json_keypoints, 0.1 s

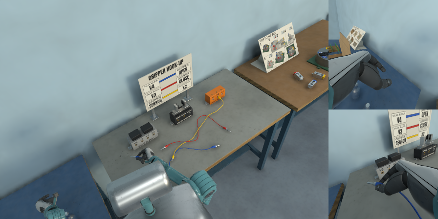R 518 -117 116, 56 60 -57, 74 -67 1, 1, tips 19 36 125, 16 59 126, 7 45 63. L 522 372 229, 74 -35 -57, -43 -90 0, 15, tips 15 -26 124, 15 -68 125, 6 -43 74. Base. Camera -296 31 1301, 63 -29 -72, -54 -83 -14
{"right": {"points": [451.7, -189.3, 184.6, 510.6, -109.9, 115.7, 526.1, -124.1, 115.9], "thumb": [18.8, 35.8, 124.7], "index": [15.6, 58.7, 125.8], "middle": [6.8, 45.0, 62.8]}, "left": {"points": [433.3, 414.1, 297.5, 514.9, 356.5, 228.8, 529.8, 388.1, 228.9], "thumb": [15.5, -25.8, 124.0], "index": [14.9, -68.4, 125.2], "middle": [6.2, -43.1, 74.0]}, "base": [0.0, 0.0, 0.000]}

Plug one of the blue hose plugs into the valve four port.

{"right": {"points": [451.8, -212.0, 184.2, 522.7, -143.2, 115.4, 535.4, -159.2, 115.5], "thumb": [18.7, 43.3, 122.7], "index": [16.7, 50.7, 123.6], "middle": [6.8, 45.0, 62.7]}, "left": {"points": [433.2, 414.3, 297.5, 514.7, 356.5, 228.8, 529.8, 388.5, 228.9], "thumb": [16.1, -26.1, 124.0], "index": [14.7, -67.8, 125.1], "middle": [6.6, -43.1, 73.8]}, "base": [0.0, -0.1, 0.000]}
